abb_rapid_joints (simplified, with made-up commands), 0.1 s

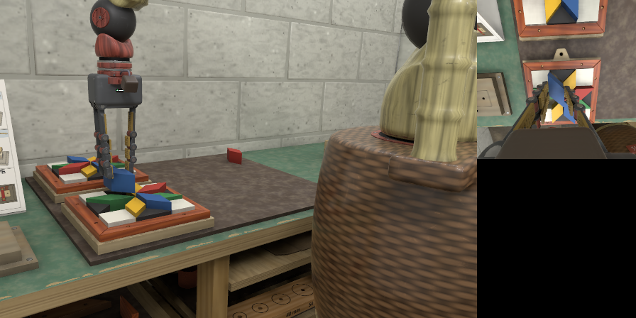R joints -26 21 35 88 0 35 37, 563 251 974, -1 0 -100, -18 -98 0, 34. Torso joints 343. Base. Camera -138 673 1186, 65 -73 -23, -74 -67 5
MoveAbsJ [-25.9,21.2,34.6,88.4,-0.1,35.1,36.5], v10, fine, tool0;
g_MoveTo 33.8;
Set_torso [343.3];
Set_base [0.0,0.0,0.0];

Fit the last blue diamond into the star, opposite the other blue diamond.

MoveAbsJ [-26.0,21.6,34.9,88.2,-0.1,34.5,36.6], v40, fine, tool0;
g_MoveTo 25.0;
Set_base [0.1,0.0,0.0];
